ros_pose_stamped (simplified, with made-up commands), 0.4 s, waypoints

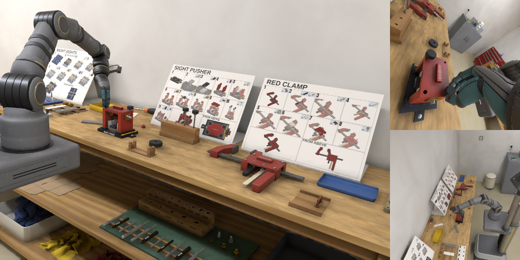R 448 100 118, 0 0 -100, -61 -79 0, 16, tips 11 24 104, 19 54 106, 4 53 105. Base. Camera -444 -924 422, 80 53 -28, 57 -82 7
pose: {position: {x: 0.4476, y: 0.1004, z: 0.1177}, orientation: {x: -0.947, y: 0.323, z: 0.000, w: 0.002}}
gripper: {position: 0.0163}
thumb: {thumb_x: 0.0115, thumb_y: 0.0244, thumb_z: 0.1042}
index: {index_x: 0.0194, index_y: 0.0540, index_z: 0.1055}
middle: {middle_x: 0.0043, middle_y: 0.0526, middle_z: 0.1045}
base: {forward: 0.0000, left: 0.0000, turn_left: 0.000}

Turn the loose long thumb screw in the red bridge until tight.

pose: {position: {x: 0.4489, y: 0.1002, z: 0.1199}, orientation: {x: -0.923, y: 0.384, z: -0.001, w: 0.002}}
gripper: {position: 0.0014}
thumb: {thumb_x: 0.0160, thumb_y: 0.0380, thumb_z: 0.1001}
index: {index_x: 0.0182, index_y: 0.0455, index_z: 0.1029}
middle: {middle_x: 0.0044, middle_y: 0.0474, middle_z: 0.1022}
base: {forward: 0.0001, left: 0.0006, turn_left: 0.000}
